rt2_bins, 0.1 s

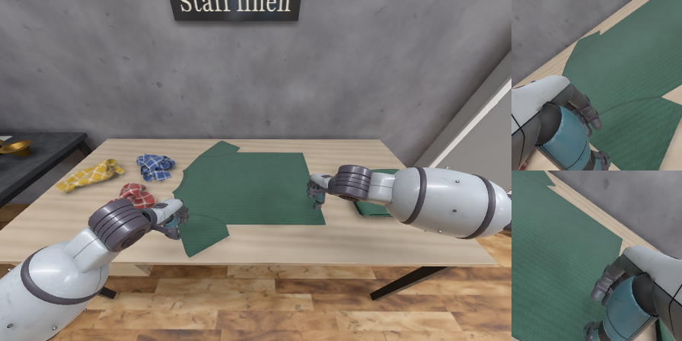R 621 -235 894, 0 0 -100, 100 0 0, 36, tips 21 30 153, 30 86 154, 6 86 154. L 499 267 896, -1 0 -100, -100 0 1, 36, tips 21 -30 153, 30 -86 155, 6 -86 155. Base. Head 0 43. Camera 197 0 1451, 73 0 -68, 0 -100 0

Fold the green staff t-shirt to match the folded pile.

0 123 122 119 128 128 128 178 128 128 128 128 128 128 128 128 128 124 122 119 128 128 128 178 128 128 128 128 128 128 128 128 128 128 128 128 128 128
